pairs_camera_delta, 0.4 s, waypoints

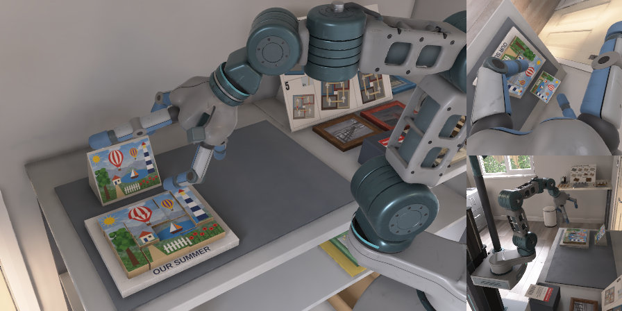R -115 -3 705, -65 56 52, -38 -83 41, 85, tips 0 -52 157, 124 0 138, 0 52 157, -123 0 138. Camera 655, 5 -81 -58

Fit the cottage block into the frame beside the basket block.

done
